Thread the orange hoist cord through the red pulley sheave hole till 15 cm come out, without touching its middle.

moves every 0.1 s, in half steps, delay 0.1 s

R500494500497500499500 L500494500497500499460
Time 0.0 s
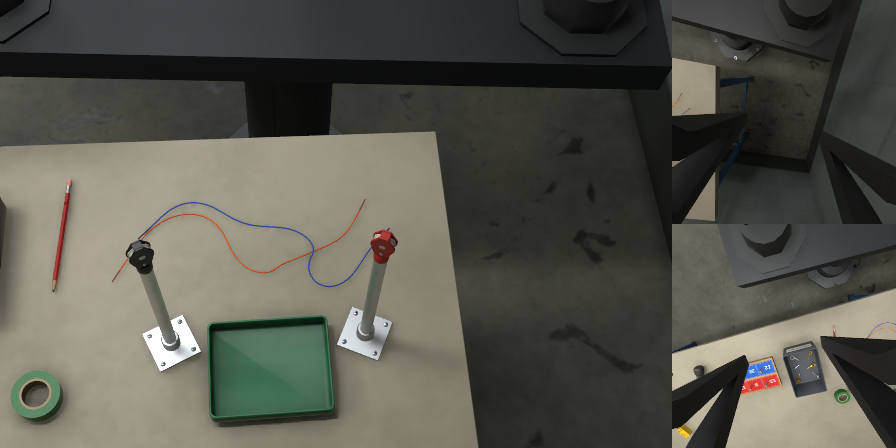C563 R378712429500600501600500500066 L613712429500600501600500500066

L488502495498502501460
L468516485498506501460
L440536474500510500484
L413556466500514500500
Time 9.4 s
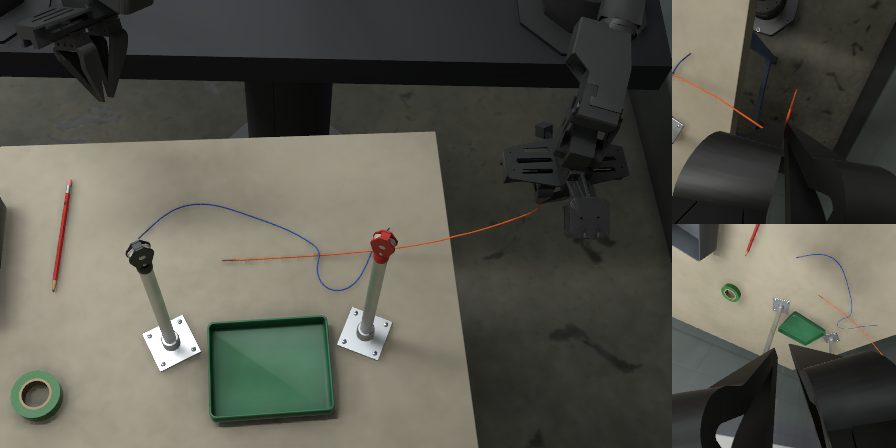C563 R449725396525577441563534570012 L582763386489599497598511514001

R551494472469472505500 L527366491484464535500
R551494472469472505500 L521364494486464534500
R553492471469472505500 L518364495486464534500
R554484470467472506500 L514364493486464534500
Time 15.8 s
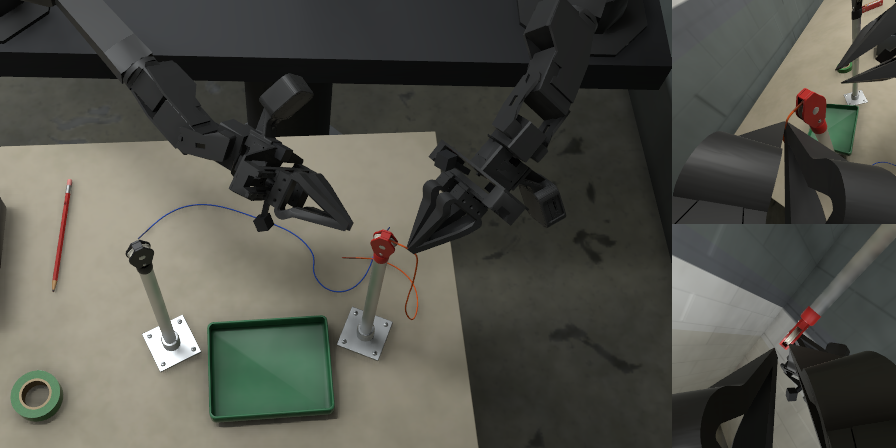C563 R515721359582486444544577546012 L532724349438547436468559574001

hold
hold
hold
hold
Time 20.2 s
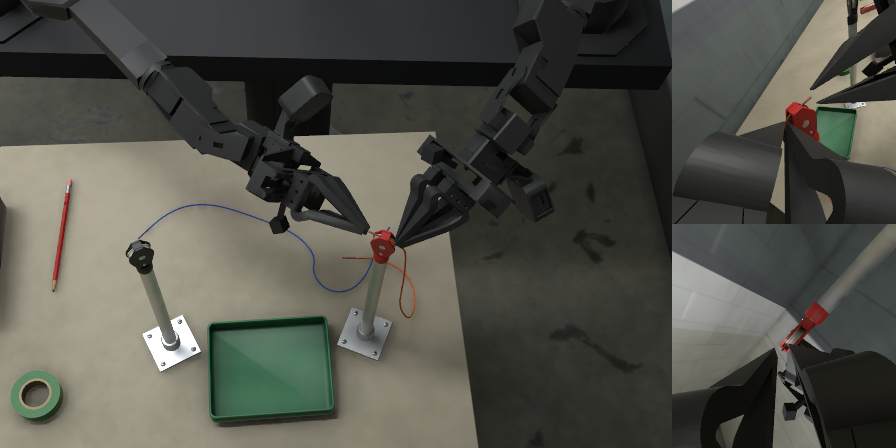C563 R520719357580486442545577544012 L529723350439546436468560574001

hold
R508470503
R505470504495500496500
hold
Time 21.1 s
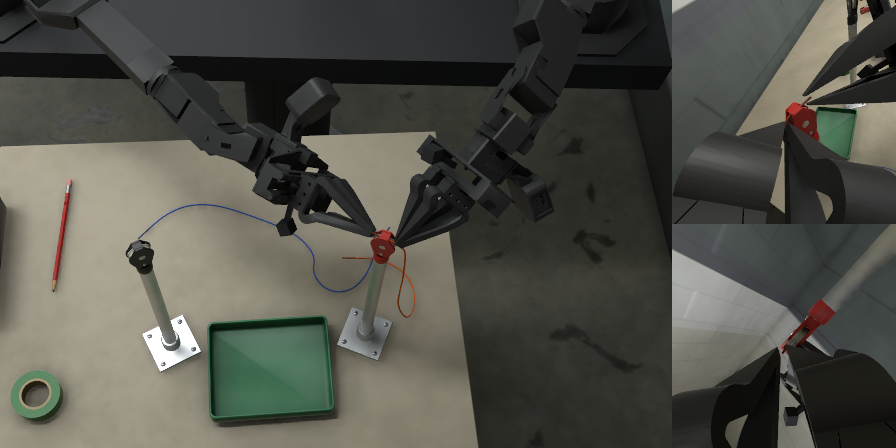C563 R521719356580485442546577543000 L529723350438546436468560574001

hold
hold
hold
hold
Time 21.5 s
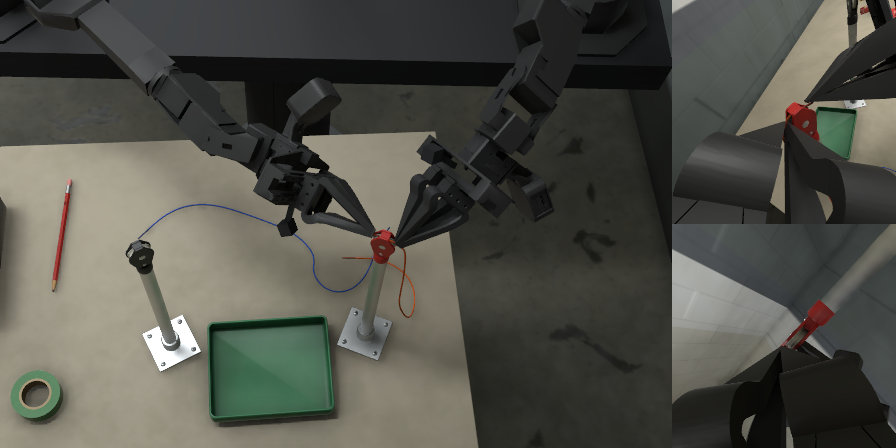C563 R521719356580485442546577543000 L529723350438546436468560574001

hold
R497462508
R494456510
R489448510495500494500
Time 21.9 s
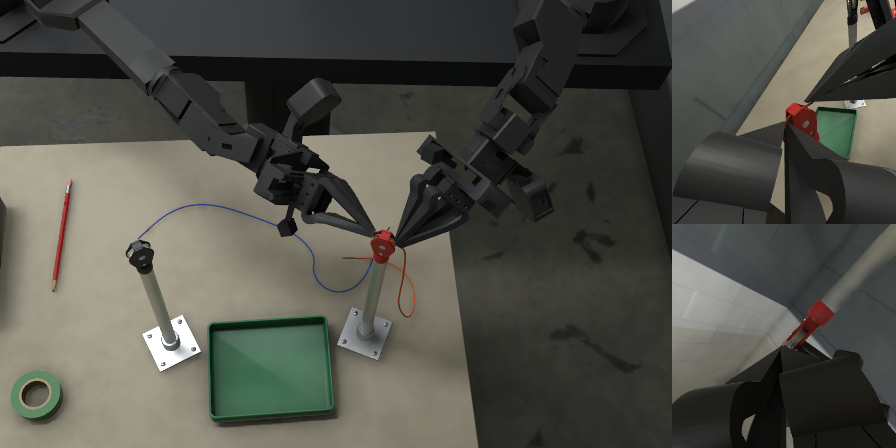C563 R522719356580485442546577544000 L529723350438546436468560574001

R485438510494500492500
R479428511
R475426513
R476424514
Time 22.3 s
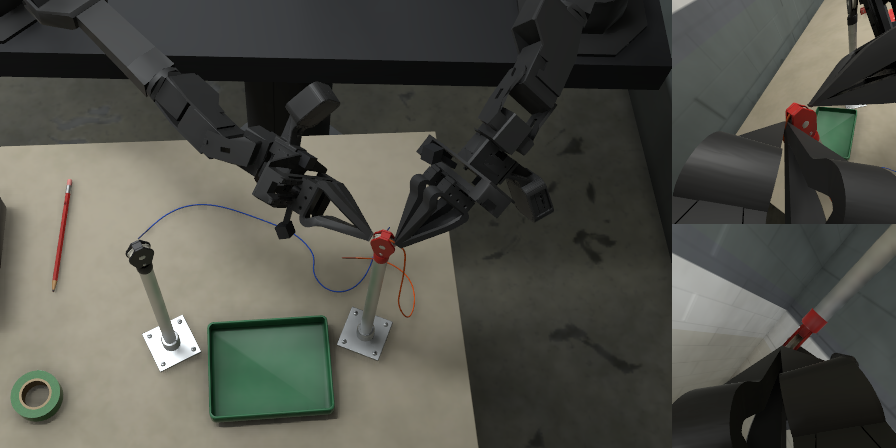C563 R521721356580486442546577544000 L528723350438546436468560573001

R478422514
R479422511
R482426509
hold
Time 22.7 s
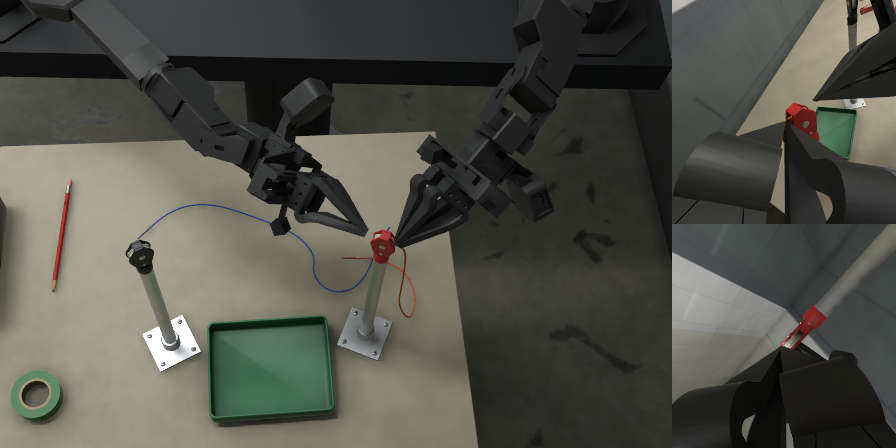C563 R519720357580485442546577544000 L528723350438546436468560573001

hold
hold
hold
hold
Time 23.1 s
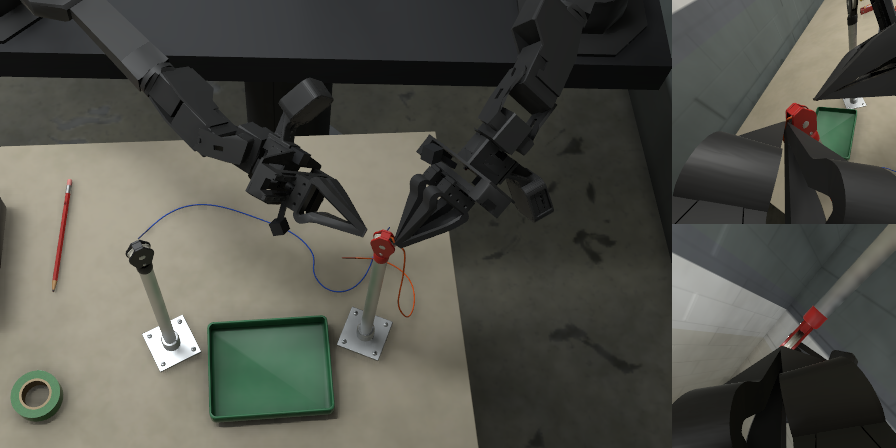C563 R519720357580485442546577544000 L528723350438546436468560573001

hold
hold
hold
hold
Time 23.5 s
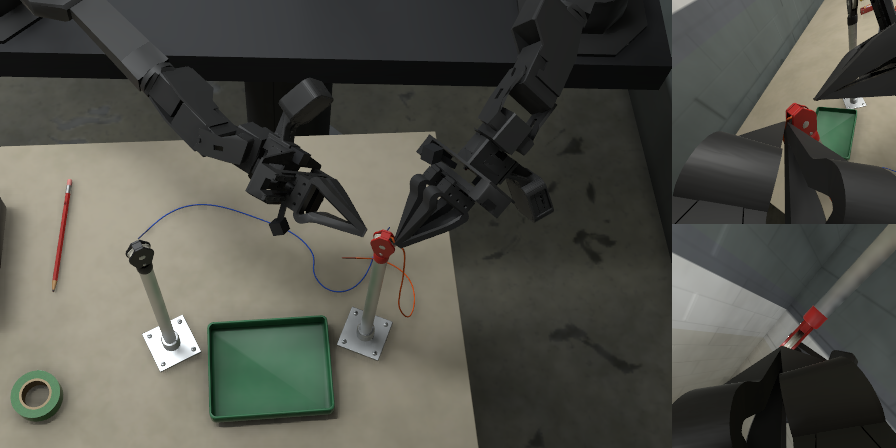C563 R519720357580485442546577544000 L528723350438546436468560573001

hold
hold
hold
hold
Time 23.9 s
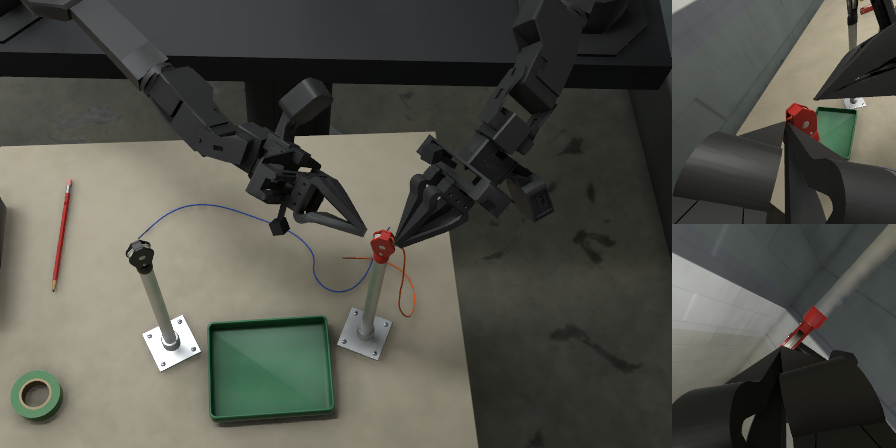C563 R519720357580485442546577544000 L528723350438546436468560573001

hold
hold
hold
hold
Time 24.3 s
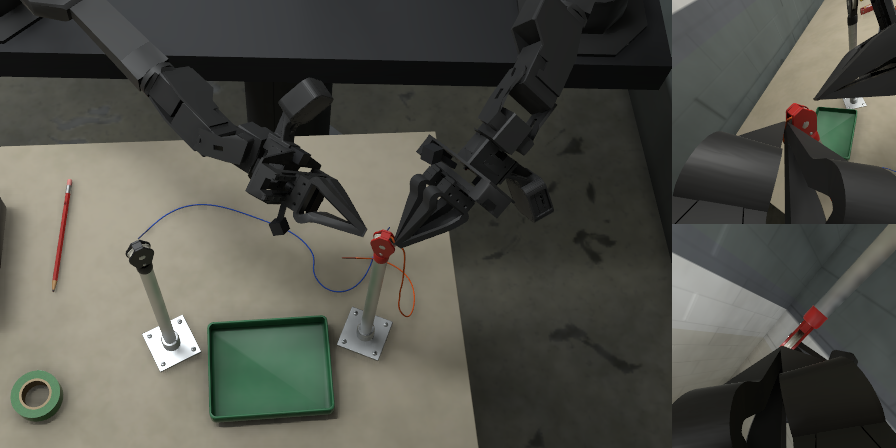C563 R519720357580485442546577544000 L528723350438546436468560573001

hold
hold
hold
hold
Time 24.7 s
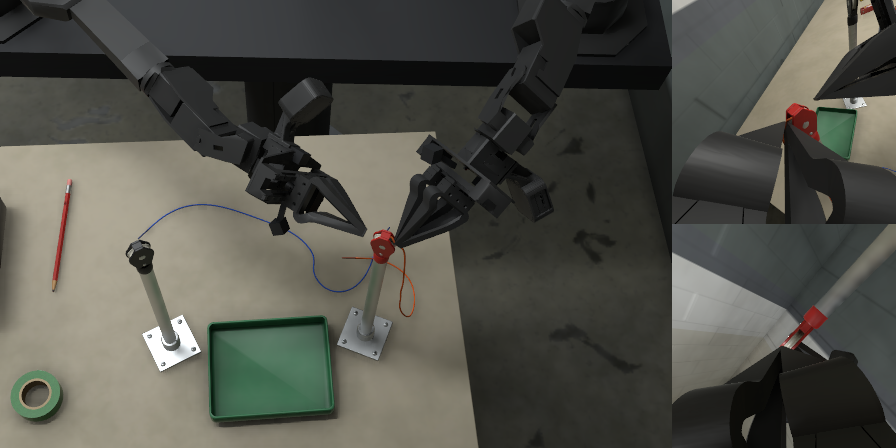C563 R519720357580485442546577544000 L528723350438546436468560573001

hold
hold
hold
hold
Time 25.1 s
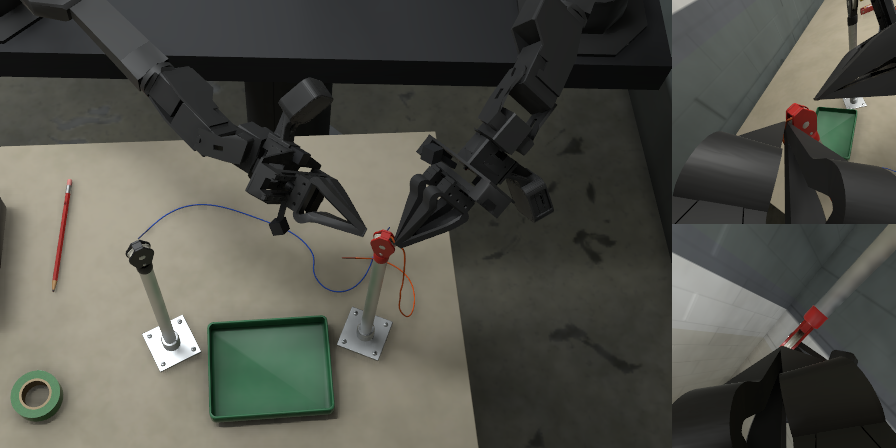C563 R519720357580485442546577544000 L528723350438546436468560573001

hold
hold
hold
hold
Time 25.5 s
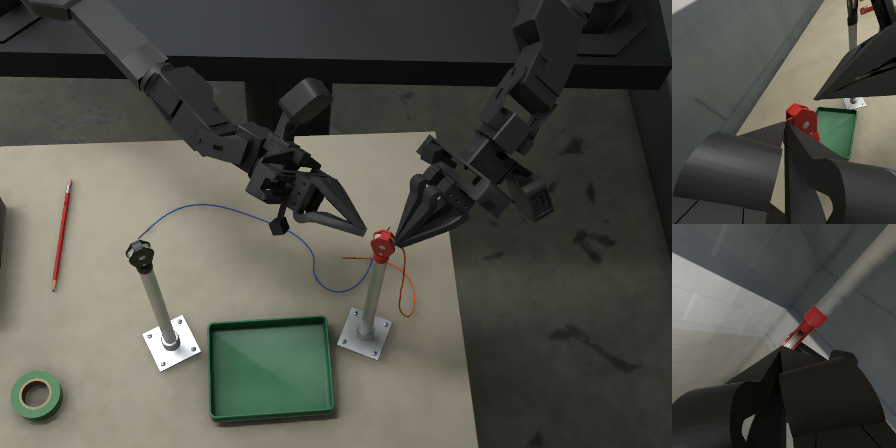C563 R519720357580485442546577544000 L528723350438546436468560573001

hold
hold
hold
hold
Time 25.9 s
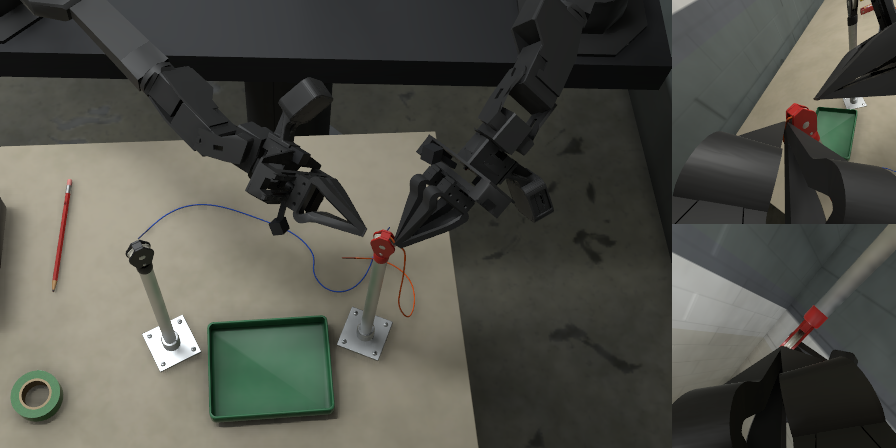C563 R519720357580485442546577544000 L528723350438546436468560573001

hold
hold
hold
hold
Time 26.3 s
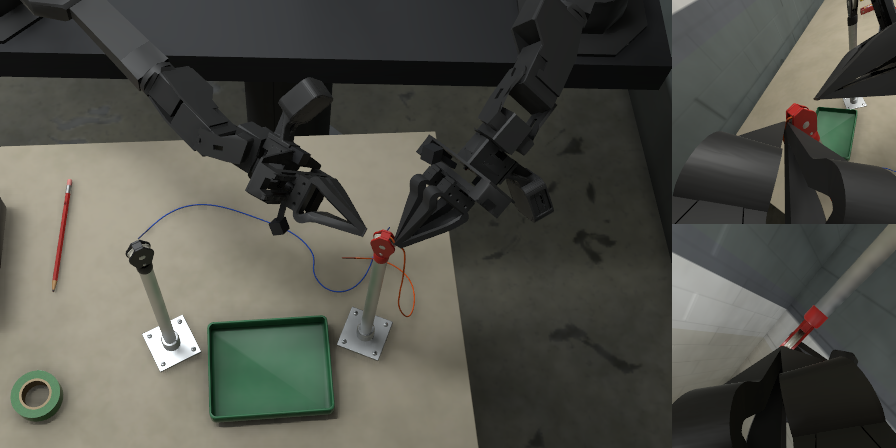C563 R519720357580485442546577544000 L528723350438546436468560573001

hold
hold
hold
hold
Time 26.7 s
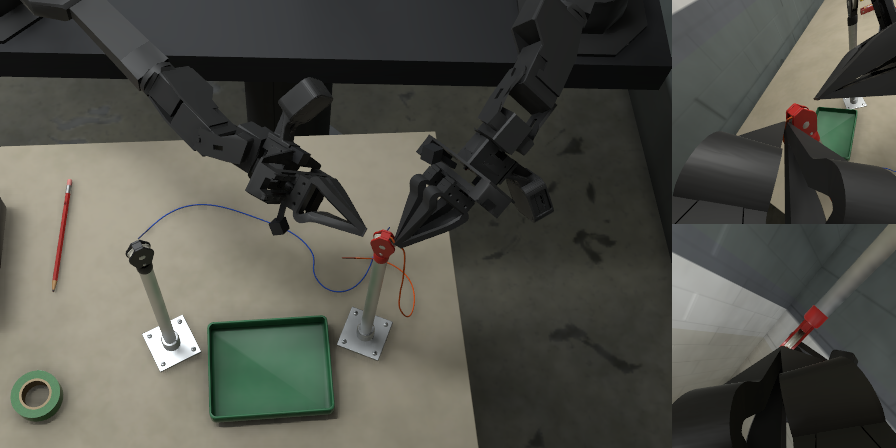C563 R519720357580485442546577544000 L528723350438546436468560573001

hold
hold
hold
hold
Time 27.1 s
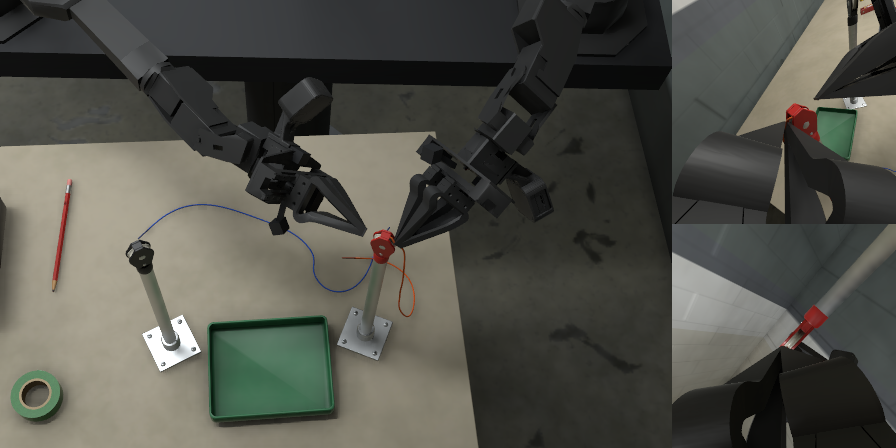C563 R519720357580485442546577544000 L528723350438546436468560573001

hold
hold
hold
hold
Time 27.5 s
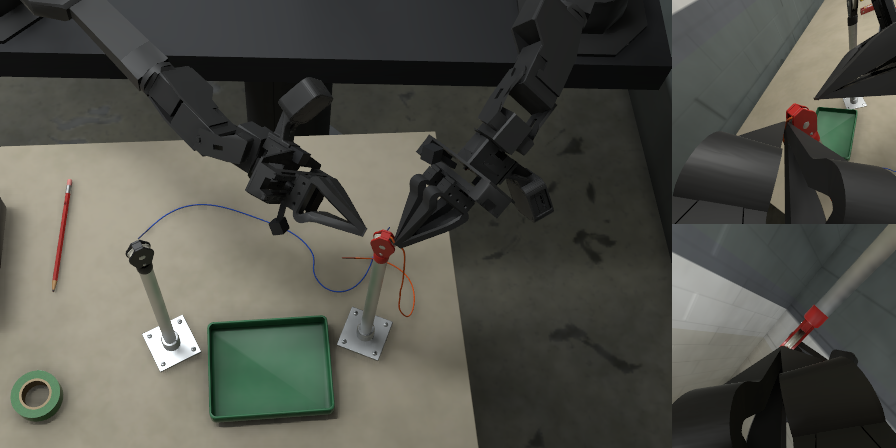C563 R519720357580485442546577544000 L528723350438546436468560573001

hold
hold
hold
hold
